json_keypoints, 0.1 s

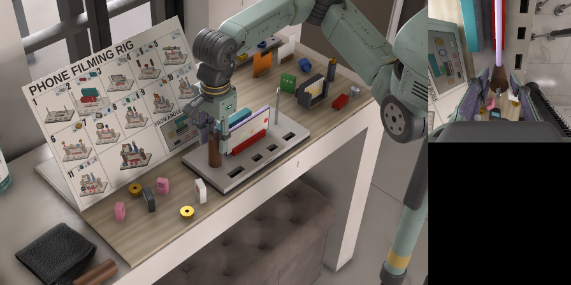R 535 285 109, -1 0 -100, -100 -3 1, 42. Base. Camera -235 953 1039, 56 -48 -68, -65 -76 0
{"arm": {"points": [535.9, 285.0, 229.3, 565.7, 286.2, 109.1, 504.1, 284.5, 109.6]}, "base": [0.0, 0.0, 0.000]}

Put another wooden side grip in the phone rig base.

{"arm": {"points": [535.9, 285.0, 240.3, 565.8, 286.2, 120.1, 504.1, 284.5, 120.6]}, "base": [-0.1, 0.0, 0.000]}
